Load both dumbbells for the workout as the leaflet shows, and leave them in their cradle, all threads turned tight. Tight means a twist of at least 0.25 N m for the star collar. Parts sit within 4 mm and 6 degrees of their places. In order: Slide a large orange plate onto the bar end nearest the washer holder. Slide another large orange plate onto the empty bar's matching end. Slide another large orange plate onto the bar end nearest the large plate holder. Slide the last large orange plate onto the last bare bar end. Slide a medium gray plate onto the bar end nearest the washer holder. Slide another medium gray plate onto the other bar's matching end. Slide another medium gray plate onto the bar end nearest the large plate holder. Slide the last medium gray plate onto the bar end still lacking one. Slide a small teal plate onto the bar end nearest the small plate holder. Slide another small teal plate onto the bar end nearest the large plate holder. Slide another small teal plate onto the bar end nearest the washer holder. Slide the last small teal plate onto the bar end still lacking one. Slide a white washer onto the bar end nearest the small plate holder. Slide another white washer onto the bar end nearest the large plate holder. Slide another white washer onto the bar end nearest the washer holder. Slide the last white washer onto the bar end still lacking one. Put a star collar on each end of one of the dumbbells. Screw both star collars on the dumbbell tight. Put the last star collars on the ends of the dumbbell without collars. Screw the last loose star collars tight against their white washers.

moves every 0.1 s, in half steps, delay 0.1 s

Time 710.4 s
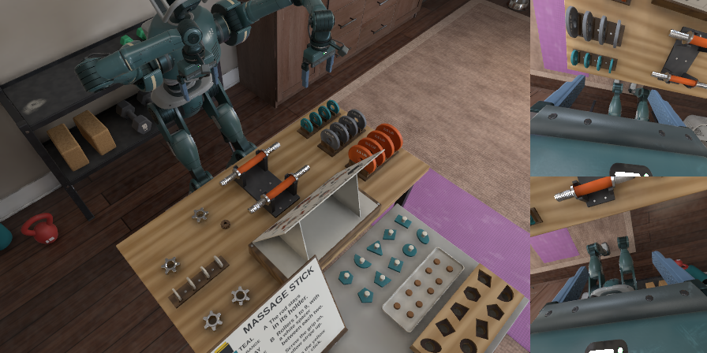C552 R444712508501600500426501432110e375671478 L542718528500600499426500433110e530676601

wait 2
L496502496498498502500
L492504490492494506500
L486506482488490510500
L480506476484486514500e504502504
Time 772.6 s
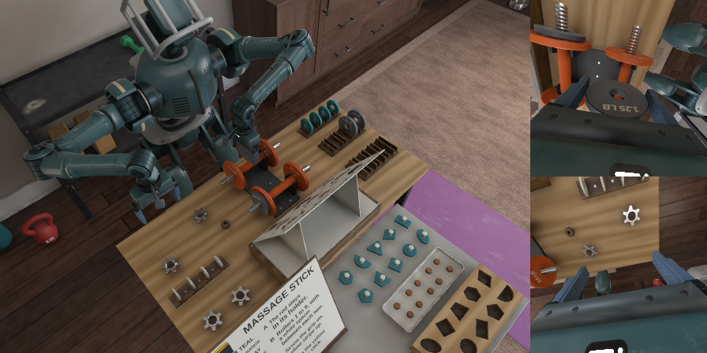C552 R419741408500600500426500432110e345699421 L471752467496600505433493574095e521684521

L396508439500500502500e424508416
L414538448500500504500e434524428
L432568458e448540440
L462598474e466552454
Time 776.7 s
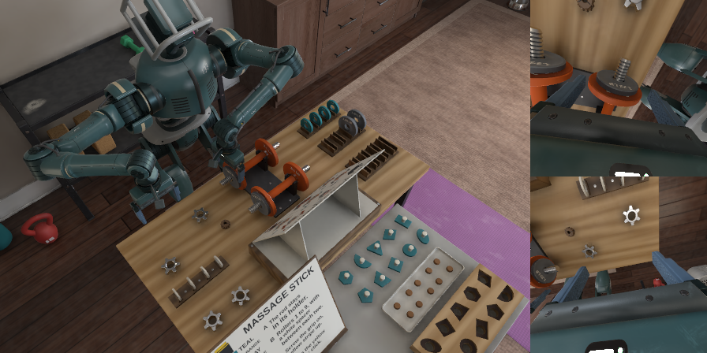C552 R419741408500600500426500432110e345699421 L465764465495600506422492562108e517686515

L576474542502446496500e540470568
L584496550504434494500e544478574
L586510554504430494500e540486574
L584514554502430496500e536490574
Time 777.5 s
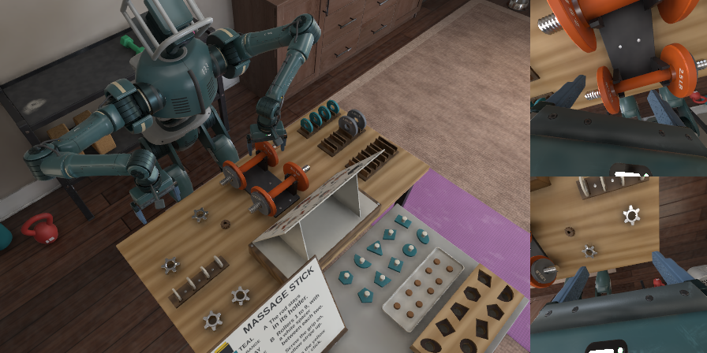C552 R419741408500600500426500432110e345699421 L501765486496600503406497467108e533681547

L584516554502430494500e532538582
L584516552502430496500e530552584
L584516554502428496500e524556586
L584516554502428496500e514546580
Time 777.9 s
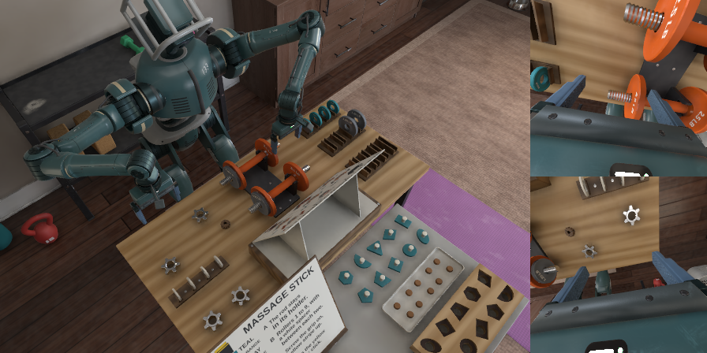C552 R419741408500600500426500432110e345699421 L519768498497600502435500424108e539690566

L586516554502428496500e508546578
L584516552500428496500
L582516552500430498500
L584516552500430498500e494538558
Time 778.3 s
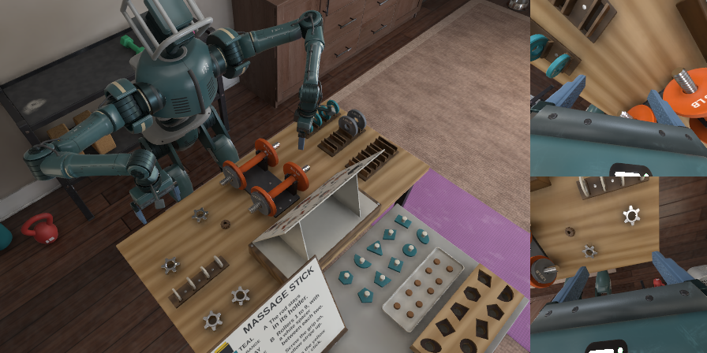C552 R419741408500600500426500432110e345699421 L537772509498600501484501401108e539699581

L586518554500430496500e492534552
L584516554500430496500
L588514554500430498500
L594518560500432498500
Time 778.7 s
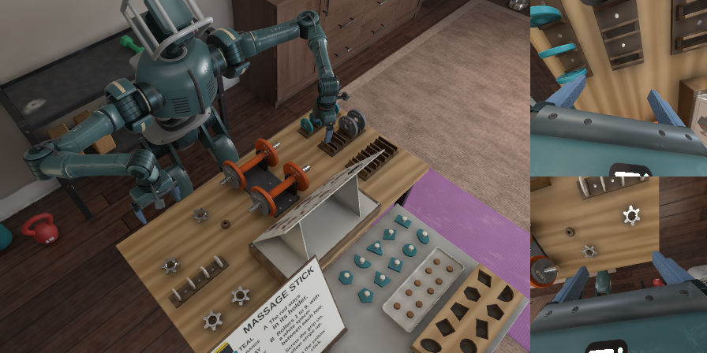C552 R419741408500600500426500432110e345699421 L554775520499600501531501405108e538704590

L600520563500442498500
L602520563500454498500
L588516554500472498500
L566512542500488498500
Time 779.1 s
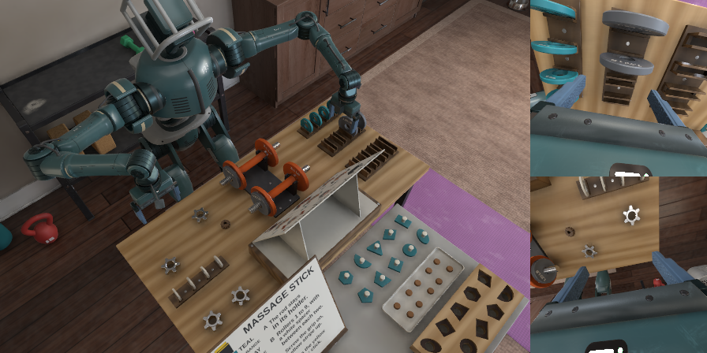C552 R419741408500600500426500432110e345699421 L577780534499600500567501425108e536708595

L536506522
hold
hold
hold
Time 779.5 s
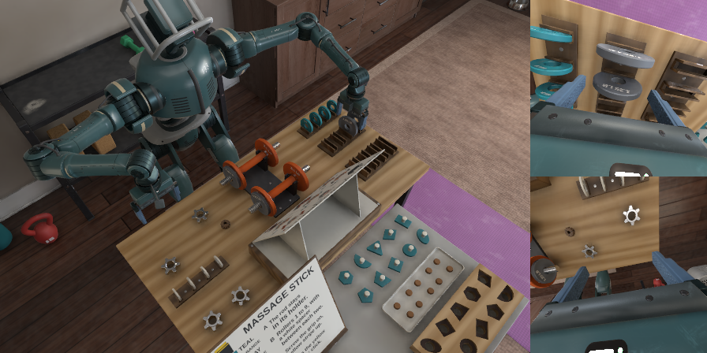C552 R419741408500600500426500432110e345699421 L581780537500600500567500426108e537709595

L502524502
L504546504
L504554504
L502544502
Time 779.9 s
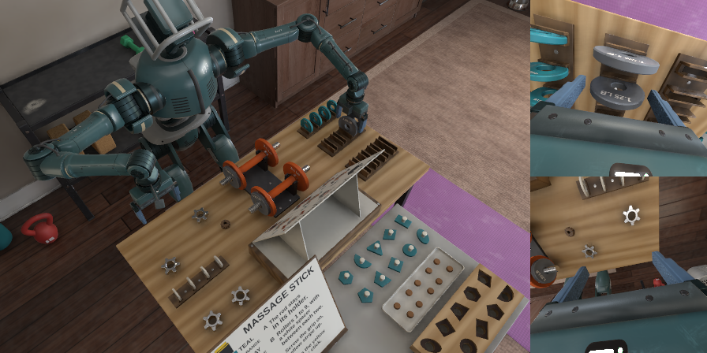C552 R419741408500600500426500432110e345699421 L582788538500600500567500426108e537710593

L500526500
hold
hold
L500498500500500500460
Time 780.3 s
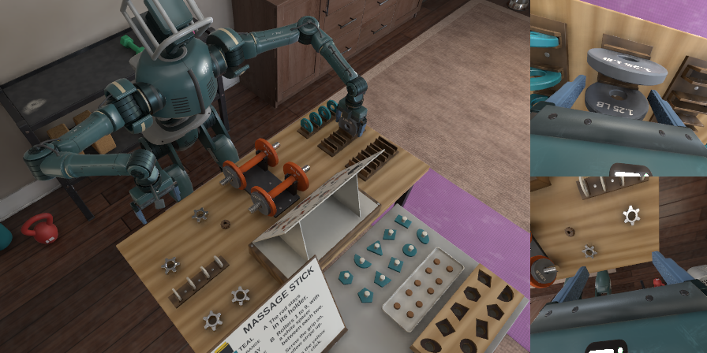C552 R419741408500600500426500432110e345699421 L582791537500600500567500426108e538711593

L500498500500500500460
L500500500500500500460
L500500500500500500460
L500500500500500500490
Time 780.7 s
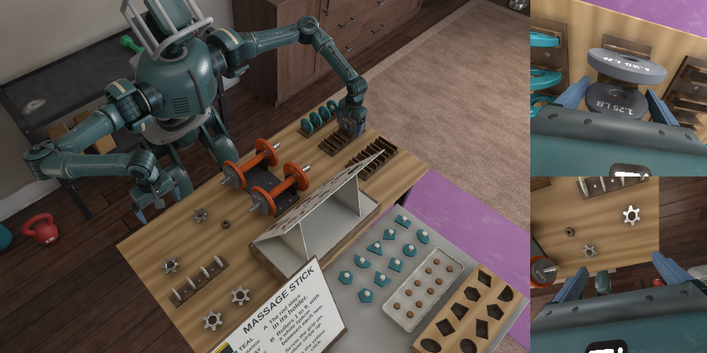C552 R419741408500600500426500432110e345699421 L582791537500600500567500426095e538711593

L500500500500500500490
L500500500500500500490
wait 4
L500472500
L498446498
L488440482
L474452464
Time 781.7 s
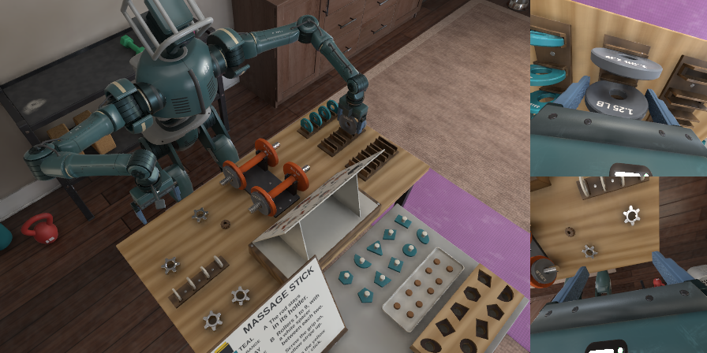C552 R419741408500600500426500432110e345699421 L582785537500600500567500426095e537710594

L452472434500500502500
L432490408502500504500e516484450
L417502396504500504500e520482430
L417506394504500504500e518486422
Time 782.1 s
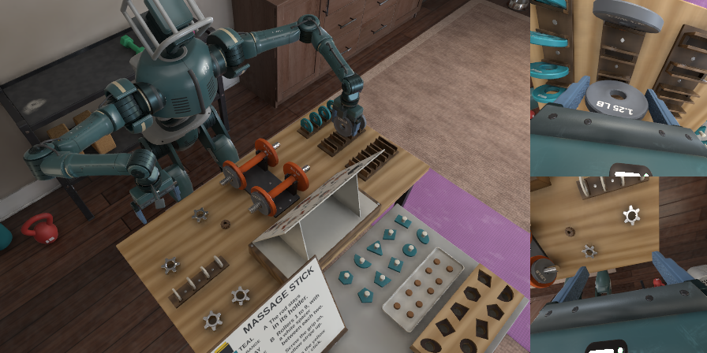C552 R419741408500600500426500432110e345699421 L570781522498600502567502426095e540707584

L417508396504500504500e516492410
L419508396504500504500e510492406
L419506396502500504500e503494402
L419508398502500504500e497500400
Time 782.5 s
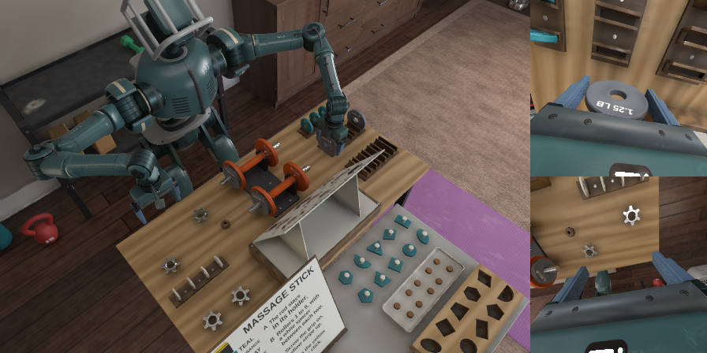C552 R419741408500600500426500432110e345699421 L553783499496600505567507426095e542705564

L436504416e494502416
L452502438500500502500e492500440
L474500466
L492498490
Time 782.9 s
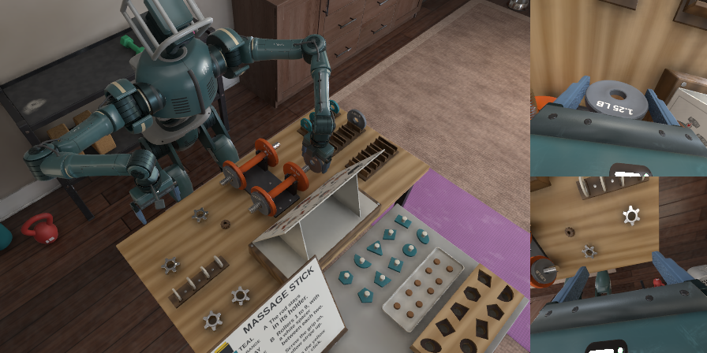C552 R419741408500600500426500432110e345699421 L541785484494600507567509426095e541706551

hold
hold
hold
hold
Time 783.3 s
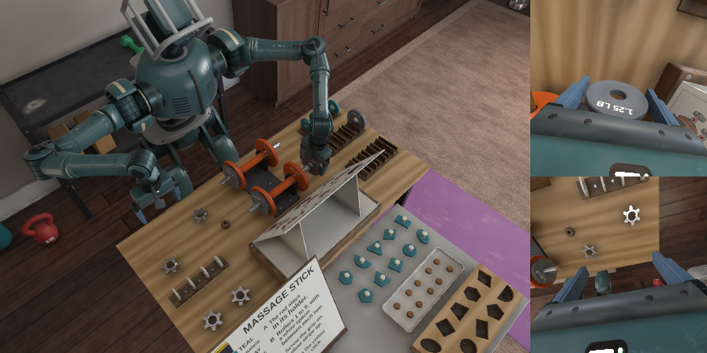C552 R419741408500600500426500432110e345699421 L539785483494600506567509426095e541706550

L496496496
L494496492
L492496490
L492496490
L490496492
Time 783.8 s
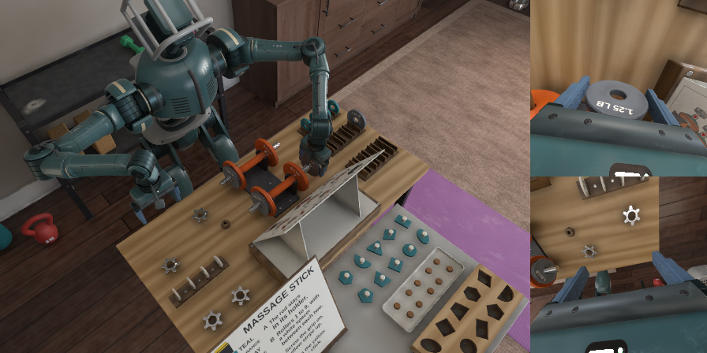C552 R419741408500600500426500432110e345699421 L539785481494600507567509426095e540706549

L486496490
L478496482
L470496472
L464496466
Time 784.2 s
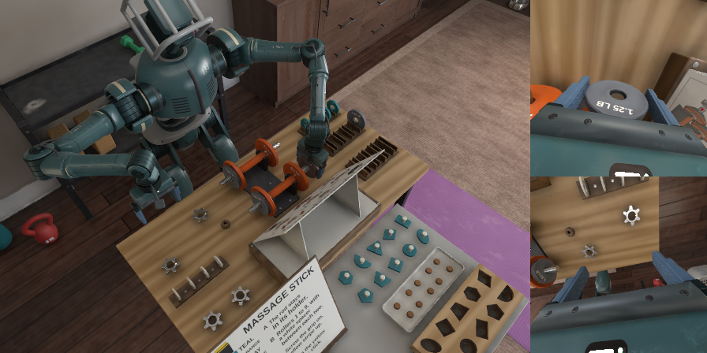C552 R419741408500600500426500432110e345699421 L535785478494600507567509426095e539706545

L462496466
L468496472
L478496480
L488496490
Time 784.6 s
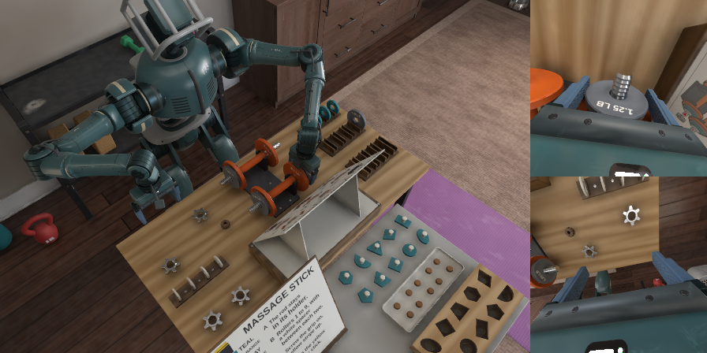C552 R419741408500600500426500432110e345699421 L527785471494600507567509426095e537707538

L496500496500500500513
hold
L500500502500500500500
hold
